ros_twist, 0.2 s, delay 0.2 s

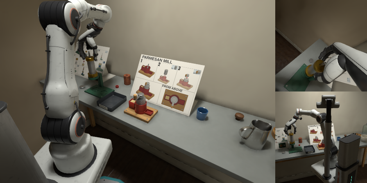R 615 188 1085, 0 -1 -100, 20 98 -1, 65, tips 21 23 177, 34 109 178, 9 110 178, -14 57 94, -31 56 84. Base. Camera -266 -343 1388, 84 20 -51, 22 -98 -1

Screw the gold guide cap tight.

twist: {linear: {x: 0.003, y: 0.003, z: 0.003}, angular: {x: 0.02, y: 0.01, z: 1.20}}
gripper: {position: 0.046}
thumb: {thumb_x: -0.003, thumb_y: 0.054, thumb_z: 0.000}
index: {index_x: 0.000, index_y: -0.055, index_z: 0.000}
middle: {middle_x: 0.000, middle_y: -0.055, middle_z: 0.000}
ring: {ring_x: 0.000, ring_y: 0.000, ring_z: 0.000}
little: {little_x: 0.000, little_y: 0.000, little_z: 0.000}
cmd_vel: {linear: {x: 0.000, y: 0.000}, angular: {z: 0.00}}
